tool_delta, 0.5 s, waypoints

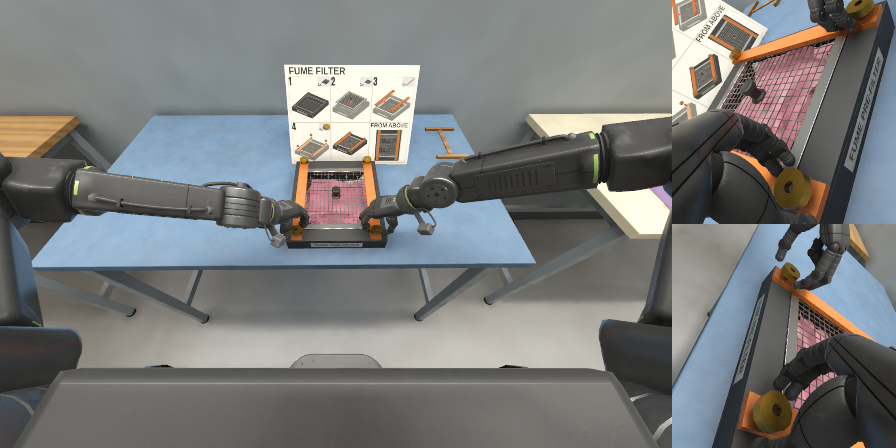R 108 485 323, 2 100 0, -95 2 31, 40, tips 13 13 104, 20 65 105, 6 65 105, -8 34 56, -18 33 50. L -104 484 317, -1 100 -1, -59 -1 -81, 40, tips 13 -13 105, 20 -65 105, 5 -66 105, -8 -34 55, -18 -33 50. Base. Head 0 55. Camera 552, 0 82 57, 100 0 0

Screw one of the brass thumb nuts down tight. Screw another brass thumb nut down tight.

R502499498498500377501t500500500i500500500m500500500r500500500l500500500 L505497501499503405500t500501500i500500500m500501500r500500500l500500500 B500500500
